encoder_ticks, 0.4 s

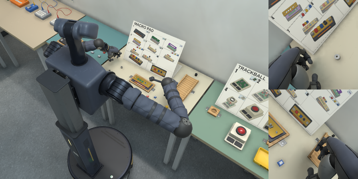R joints 22 76 -43 127 43 -53 43, 443 -297 72, 0 0 -100, 97 22 0, 32, tips 15 14 108, 16 79 109, 6 43 74, -10 40 66, -21 39 59. L joints 25 46 -41 116 32 -68 33, 497 194 34, 0 0 -100, -96 29 0, 17, tips 17 -25 106, 17 -70 107, 6 -44 74, -10 -41 66, -21 -39 60. Torso joints 698. Base. Camera -413 -671 1236, 50 37 -78, 59 -80 -1
2295,2911,1564,3487,2538,1450,2534,32,15,14,108,16,79,109,6,43,74,-10,40,66,-21,39,59,2329,2576,1577,3372,2409,1272,2425,17,17,-25,106,17,-70,107,6,-44,74,-10,-41,66,-21,-39,60,698,0,0,2048

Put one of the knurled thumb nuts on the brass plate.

2295,2911,1564,3487,2538,1451,2533,32,15,15,108,16,79,109,6,43,74,-10,40,66,-21,39,59,2366,2542,1571,3409,2403,1193,2450,17,17,-25,107,16,-69,108,6,-44,74,-10,-41,66,-21,-39,60,698,0,0,2048
